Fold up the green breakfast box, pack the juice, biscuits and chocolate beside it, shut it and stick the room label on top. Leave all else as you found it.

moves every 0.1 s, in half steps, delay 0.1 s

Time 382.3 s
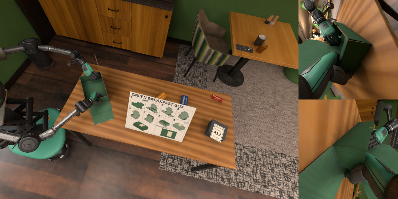C561 R435757387570568524460509591000t515539623i519552625m504550624r488548620l472550609e353729299 L414756439552583522469494595007t517459620i521436623m504438623r488433622l473431609e302712469

L500502500499502497500t501485494i500509497m500509497r500504499l500504500
L499502502499500497500t501485494r500505499l500505500
Rt508525488 L498502504499500497500t500492498i500506499m500508498r500505500l500505500
L498504504t500493499r500503500l500503500
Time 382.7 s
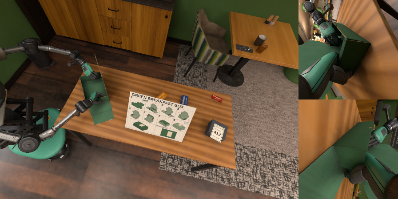C561 R435757387570568524460509591000t515539623i519551625m504550624r488548620l472550609e353729298 L414756439554582521470495595004t516458620i521438623m504440623r488437621l473435609e301713469

L497504505501500498500t500493498m500509497r500502500l500502500
L497506507501502498500t500489496i500508498
L498508510501502498500t501486494i500510497m500511496
L498508510501500498500t502484493i500512496m501512495
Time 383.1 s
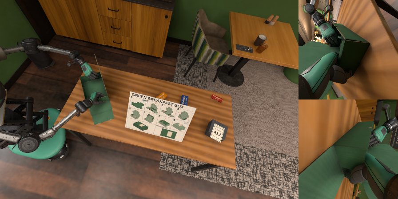C561 R435757387570568524460509591000t515539623i519551625m504550624r488548620l472550609e353729298 L413756439556580520471495596004t516458621i521438624m504439624r488439621l473438609e300713470

L497508512501500498500r500501500
L497510512t502483493i499514495m501514494r500503500l500502500
L497512512501500498500t501483493
L497512512r500505498
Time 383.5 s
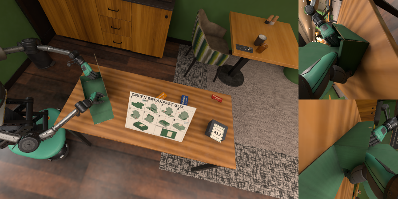C561 R435757387570568524459509591000t515539623i519551624m504550624r488549620l472550609e353729299 L413756440558579520472496596004t516457621i521438624m504440625r488440622l473439609e299714470

L498512514500500500500r500506498
L498512513
hold
hold
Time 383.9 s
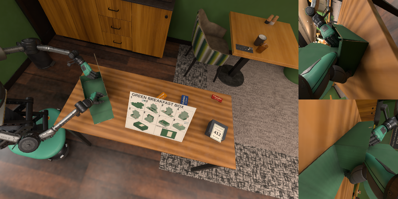C561 R435757387570568524459509591000t515539623i519551624m504550624r488549620l472550609e353729299 L413756440559579519473497596003t515457622i520438624m504440625r487441622l473440609e298714471

hold
Lt502484493m501515493r501506497
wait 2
L498512513496500503500
Rr501498499 L498512513491504505500
L498512513490506506500t501485493
L499512511490506506500
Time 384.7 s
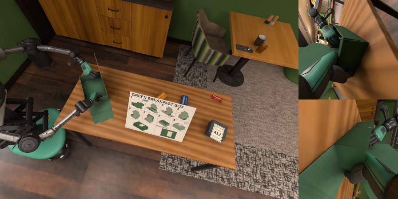C561 R435757387570568524459509591000t515539623i519551624m504550624r488549620l472550609e353729299 L413756440558580515475500597003t515457622i520438624m504440625r487441621l473440609e299715470

L499512511493502506500
L499512511496500503500
hold
Lt501486494i500514495r501505498
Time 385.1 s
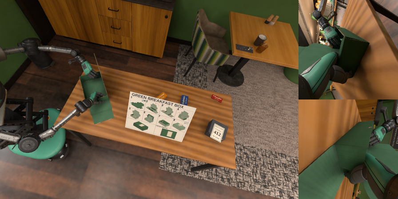C561 R435757387570567525459509591000t515538623i519551624m504550624r488549620l472550609e353729299 L413756440557582510478504597003t515457621i520438624m504440625r487441621l473440609e300715469

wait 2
Rt508524489r500498499 L498510508497484505500
L499510506495470511500
L501510507494466513500e495486511
L501510507494466513500i500512495l500502499e498484510
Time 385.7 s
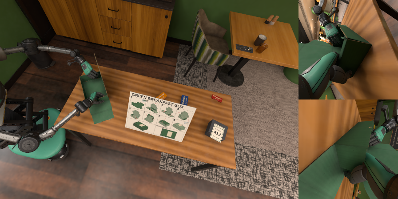C561 R435757387570567524459509591000t515538623i519551624m504550624r488549620l472550609e353729299 L412756440553583514468505595004t515458622i521440624m504440625r488440621l473439609e299715470

L500510509494464513500t503482493m501515493e499488506
L501512512492468512500e501490503
L500512513496490509500t505478491i499507497r501506497l499503500e503496499
L498514514499512506500i499505499m499513494l499503500
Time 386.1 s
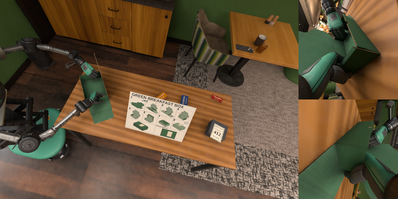C561 R435757387570567524459509591000t515538623i519551624m504551624r488550620l472550609e353729299 L412756440543588521447506585004t513462623i521444622m506442624r488439621l473438609e300711471

L498514514498524504500
L498514514498528504500t506477491i499507498m499514493r500504498l499504499
L498514513499528502500
L499514511501530503500t506479491i500510496
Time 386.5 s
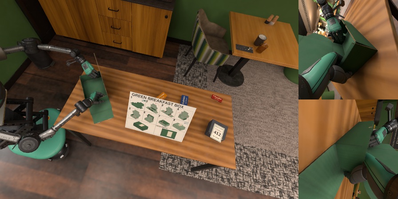C561 R435757387570567524459509591000t515538623i519551624m504550624r488550620l472550609e353729299 L412756440545588514462505592004t514460623i521442624m503442625r488440620l473439609e302712469

L499514511501530503500
L500514509502526501500
L499514506507510494500t504481492i499513495m503514493r500501500
L496514503512492488500
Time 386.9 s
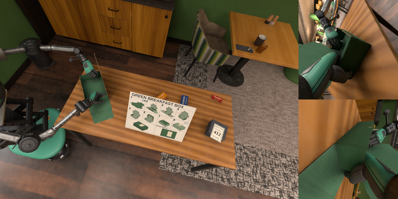C561 R435757387570568524459509591000t515538623i519551624m504550624r488550620l472550609e353729299 L412756441547588505482504598003t515459623i521439624m502442625r488442619l472442608e306712466

L496516503515482487500r500499501
L496516503515482487500
L498514504509488491500
Rt509524489m500495497r500496498
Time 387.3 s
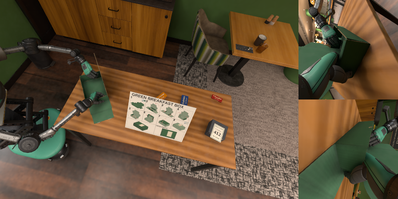C561 R435757387570567524459509591000t515538623i519551624m504550624r488550620l472550609e353729299 L412756441555582517474497597003t515459623i520440624m504442625r488441620l472442608e300713470

hold
hold
Rt505513496i500492497m500497499r501498499
Rt499500500i500499500m501500500r501500500
Rt500499500i500501500m500501500r500501500l500501500
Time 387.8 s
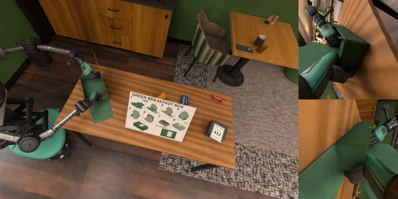C561 R435757387570568524459509591000t515538623i519551624m504551624r487549620l472550609e353729299 L412756441556581519472497596004t515459623i520440624m504442625r488441620l472442608e299713471

Rt500499499i500502500m500502500r500502500l500502500 Lm500515492r500501500
Rt501499499i500503500m500503500r500503500l500503500
R503508499500500500500t501499500i500503500m500503500r500503500l500504500
Rt501494501i500508501m500509501r500508500l500511500
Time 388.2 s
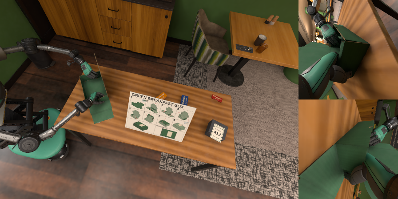C561 R435757387569568524460509591003t514535623i519553624m504553624r488552620l472552609e353729299 L412756441556581519472497596003t515459623i520440624m502442625r488442620l472442608e299713471

Rt501492501i501508500m500509501r500509501l500513500
Rt500492501i501507500r500509501l500509500
Rt500495501i501505501l501505500
Rt500497501i501505501
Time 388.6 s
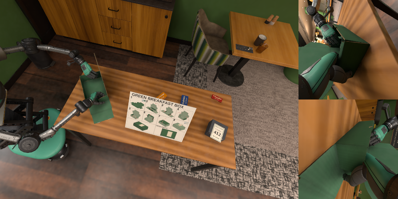C561 R435757387569568524460509591018t515528624i520560624m504562625r488561621l472564609e353729299 L412756441556581519472497596003t514459623i520440624m502442625r488442620l472442608e299713471

Ri502505502
Rt500501500i502506501
Rt500506499i501502501r500496500l500496500 Lr500502500
Rt500511498i500499500m500499500r500495500l500494500
R500504500499500502500t500506500i500503502m500503501r499500502l499499501
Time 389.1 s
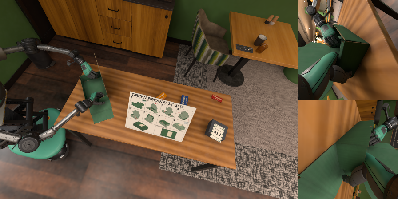C561 R435757386569568524460509591021t515525625i521561624m504563625r488563621l473566609e353729299 L412756441556581519472497596003t514459623i520440624m502442625r488442620l472442608e299713471

R498492499t500485503i500520504m500518503r499518504l498515501
R495476497500502504500t500463501i500534502m500534502r500535503l498535497 Lm503515492r500503499
R488464497500506509500t500459498i500538498m500536500r501534499l500532495
R483456494500510513500i500526496m500524498r501523498l501520494
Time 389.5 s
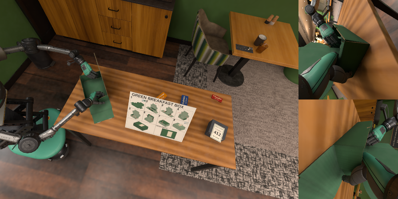C561 R434755386568569523460508591049t515516627i521579628m504580628r487578626l470579611e353729298 L412756441556581519472497596003t514460623i520441624m502442625r487443621l472442608e299713471

R477450493501512516500m500513498r500515497l502510495
R473446487505518522500r500509498
R472446480509524528500m500502499l500506497
R470446475511530532500l499504498
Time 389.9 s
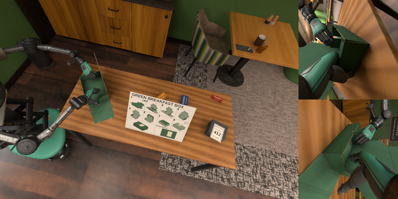C561 R429745384561577518469502595096t515488623i521605624m504606626r487605622l472600604e354726295 L412756441556581519472497596003t515460623i520441624m502443625r487443621l472442608e299713471

R473452469515534534500e496486467
R475456468517538535500
R476460466516538536500
R488470470517540530500 Lt503480492i500511496m502515491r501503499
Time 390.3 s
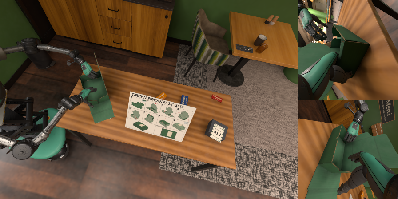C561 R422734377544588514494487599096t515488623i521605624m504606625r488607622l472604602e353723288 L412756441556581519472497596003t515460623i520441624m502443625r487443621l472442608e299713471

R509486476518544518500
R526498479517548510500
R533504478516550508500
R533502478514548507500
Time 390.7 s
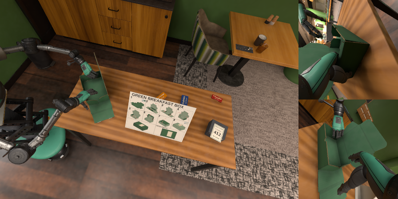C561 R422730371534593514529475593096t515488623i521605624m504606625r488607622l471604602e351724283 L412756441556581519472497596003t514460623i520441624m500443624r488444620l472442608e299713471

R532502475514548507500
R533502472514550507500
R534506470514550507500
R536508466517548506500
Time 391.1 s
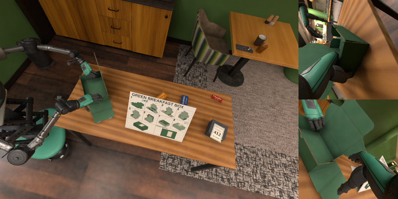C561 R428730366534593512558469576096t515488623i521605624m504606625r488607622l471604602e349727283 L412756441556581519472497596003t514460623i520441624m500443624r488444620l472442608e299713471

R539514459516548508500
R547526453513546506500
R557542450511540505500 L500512504t503479491m505515491
R561556451507526503500
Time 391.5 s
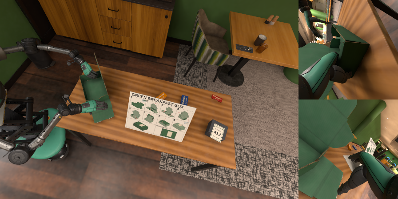C561 R438734356533594512584466542096t515488623i521605624m504606625r488607622l471604602e347730284 L412756441556581519472497596003t514460623i520441624m500444624r488444620l472442608e299713471

R562564459
R554564470500502500500 Li500509497m496513493r500503499
R542558482
R527550491
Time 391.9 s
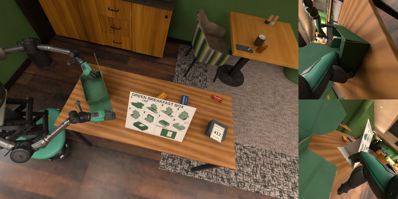C561 R451746347532594511589466530096t515488623i521605624m504606625r488607622l471604602e347732286 L412756441556581519472497596004t515461623i521442624m507443624r488444620l472442608e299713471

R513542500 Li500510496m501514492r500503498
R507532503
R503516504
hold
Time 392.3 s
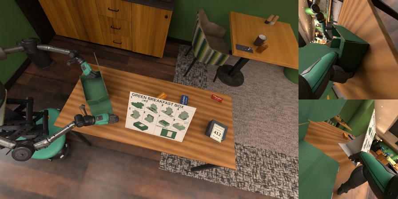C561 R455755346532594511589466530096t515487623i521605624m504606625r488607622l471604602e347733288 L412756441556581519472497596004t514461623i521441624m503443624r487444620l472442608e299713471

hold
hold
R500508509 L500514504
R499506515 L500516504
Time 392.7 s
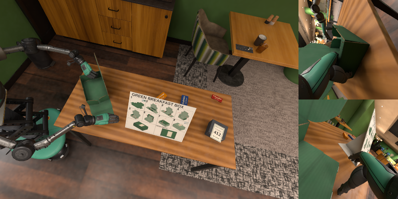C561 R455755346532594511589466530096t515487623i521605624m504606625r488607622l471604602e347733289 L412756441556581519472497596004t514461623i521441624m503443624r487444620l472442608e299713471

R499504520 L500518504t505479491
R499502520501498498500t503502501
R499502520t504502501 L500520504
R500500518500498500500 L500522504
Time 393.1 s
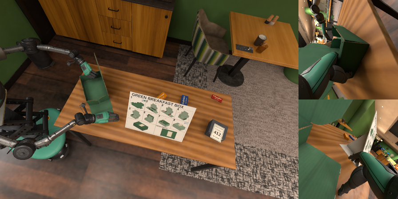C561 R454755349532594511589466531096t513487623i521605624m504606625r488607622l471604602e347733290 L412756441556580519472497596004t514461623i521441624m503443624r487444620l472442608e299713471

R500492513504498502500
R501482507508500502500
R502474505513500504500t504500500
R501468507517500506500
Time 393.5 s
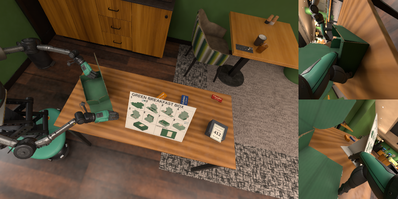C561 R454753351531594514589466531096t513488623i521605624m504606625r488607622l471604602e348733291 L412756441556580519472497596004t514461623i521442623m503444623r487444620l472442608e299714471

R498464513519500507500t506500501
R496462518521498508500t508501501
R492462525524498509500t510501501
R492464527523500509500t512501501
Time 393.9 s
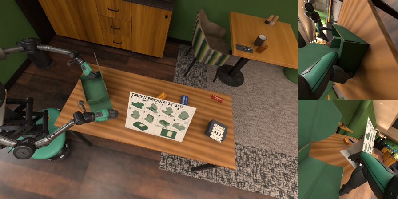C561 R453745353527593526590466528096t509488622i521605624m504606625r488607622l471604602e349731291 L412756441556580519472497596004t514461623i521442623m503444623r487444620l472442608e299714471

R493480523515502505500t514501501
R498496514507502503500t514501501
Rt501500500
Rt494499500
